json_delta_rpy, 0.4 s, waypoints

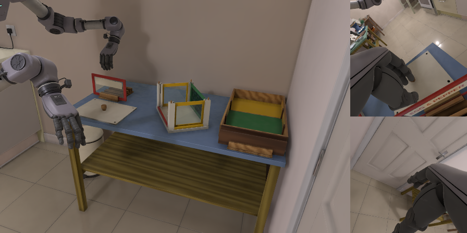R 419 -296 225, -2 -20 -98, 80 -59 11, 96, tips 15 -12 123, 26 105 124, 5 106 125, -16 106 122, -40 102 103. L 351 483 207, 0 0 -100, 37 93 0, 22, tips 15 -28 124, 22 -66 126, 5 -66 125, -12 -66 121, -32 -67 109. Base. Camera 737 -989 673, 1 89 -46, 100 1 4

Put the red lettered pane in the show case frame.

{"right": {"position": {"x": 0.8, "y": -0.1, "z": 0.3}, "rotation": {"roll": -0.1, "pitch": 0.0, "yaw": 0.0}}, "left": {"position": {"x": 0.8, "y": 0.0, "z": 0.3}, "rotation": {"roll": 0.0, "pitch": -0.2, "yaw": 0.0}, "thumb": {"thumb_x": 0.1, "thumb_y": 0.1, "thumb_z": 0.0}, "index": {"index_x": -0.3, "index_y": 0.3, "index_z": 0.1}, "middle": {"middle_x": 0.0, "middle_y": -0.1, "middle_z": 0.0}, "ring": {"ring_x": -0.5, "ring_y": 0.0, "ring_z": 0.0}, "little": {"little_x": 0.2, "little_y": -0.1, "little_z": 0.0}}, "base": {"forward": -41.5, "left": 51.1, "turn_left": -5.4}}
